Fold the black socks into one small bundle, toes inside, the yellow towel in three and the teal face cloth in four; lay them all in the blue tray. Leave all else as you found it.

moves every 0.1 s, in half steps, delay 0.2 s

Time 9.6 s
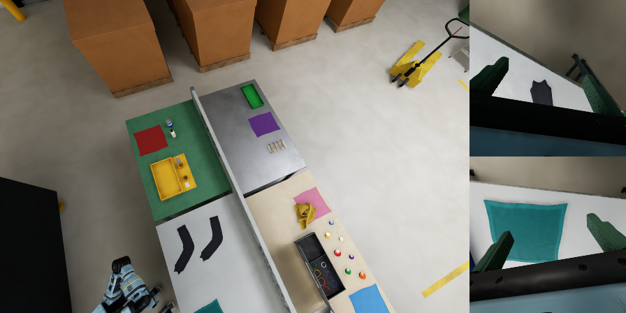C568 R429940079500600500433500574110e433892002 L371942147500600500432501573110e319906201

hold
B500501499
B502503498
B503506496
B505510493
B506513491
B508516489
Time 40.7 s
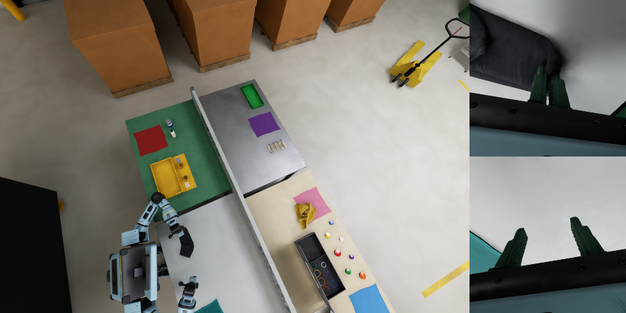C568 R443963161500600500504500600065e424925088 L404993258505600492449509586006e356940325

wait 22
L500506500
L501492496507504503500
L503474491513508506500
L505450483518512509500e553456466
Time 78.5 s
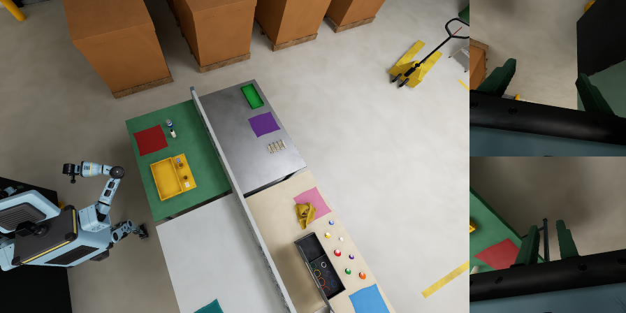C568 R214909375498599514401500488026e288885365 L111881331467586538425500434091e080865259

B574500500
B574500500
B575500501
B576500501
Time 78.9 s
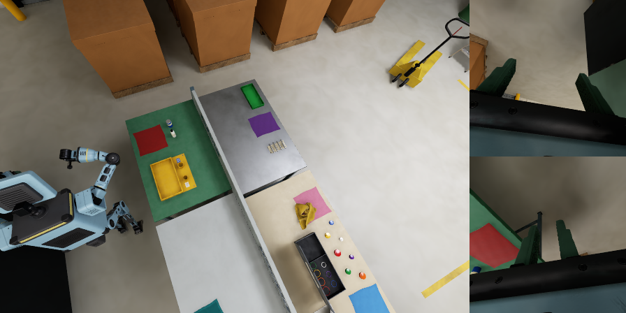C568 R199909403498599514401500488026e274885394 L097881360467586538425500434091e066865287

B576500501
B575500500
B574500500
B574500500
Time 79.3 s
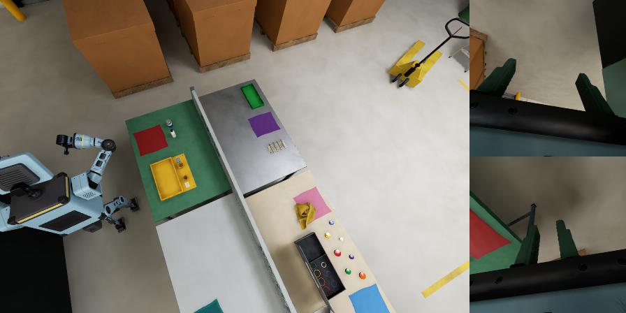C568 R184909433498599514401500488026e259885424 L082881390467586538425500434091e051865317

B574500500
B573500501
B571500501
B570500500
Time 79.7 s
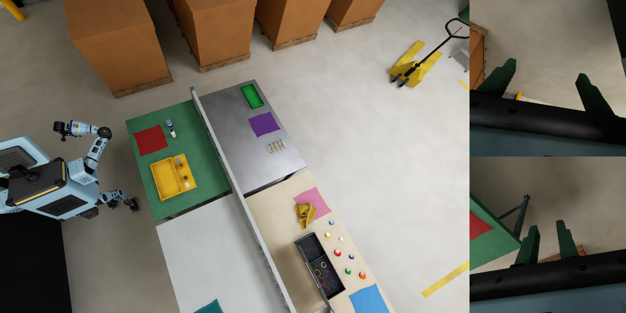C568 R170909462498599514401500488026e244885453 L067881418467586538425500434091e036865346

B568500500
B566500500
B564500501
B562500501
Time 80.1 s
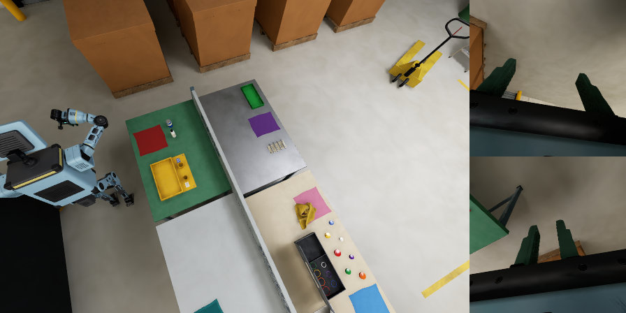C568 R156909489498599514401500488026e230885480 L053881446467586538425500433091e022865373

B559500500
B557500500
B554500500
B551500500
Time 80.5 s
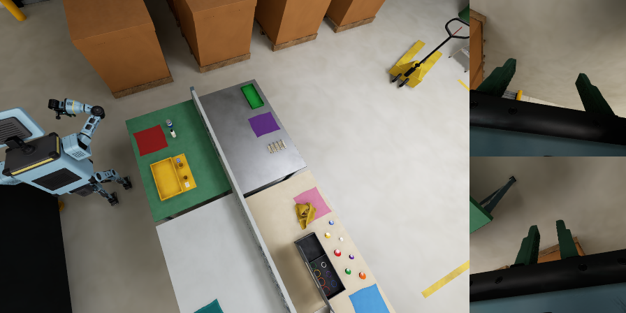C568 R143910513498599514401500488026e217885505 L041881470467586537425500433091e010865397

B548500500
B545500501
B541500501
B538500500
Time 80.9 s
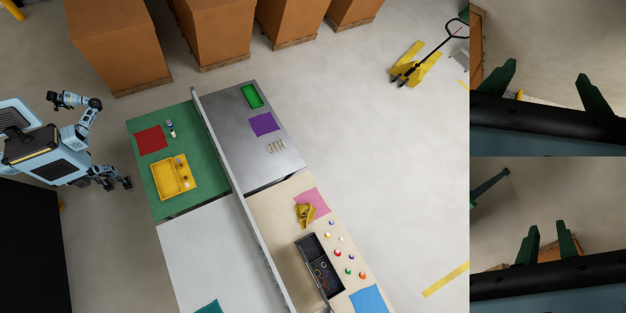C568 R133910533498599514401500487026e207885525 L031881489466586537426500433091e000865418

B534500500
B530500500
B526500500
B523500500
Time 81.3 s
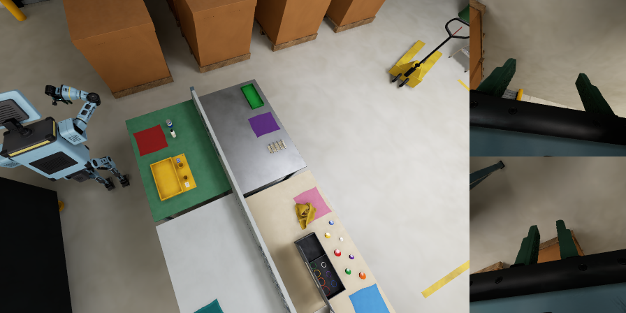C568 R126910546498599514401500487026e199885540 L024881502466586537426500433091e000865433

B519500500
B515500500
B511500500
B506500500
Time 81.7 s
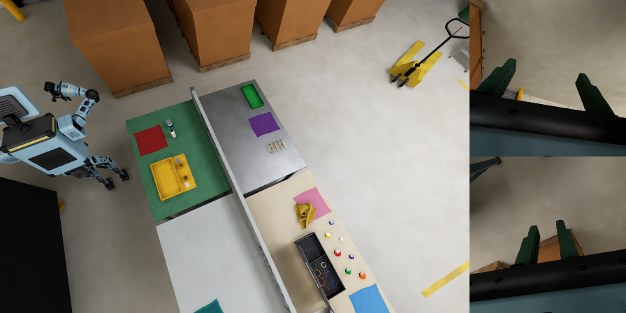C568 R121910556498599514401500487026e194885549 L019881512466587537426500433091e000865442

hold
hold
B500500500
B503500498
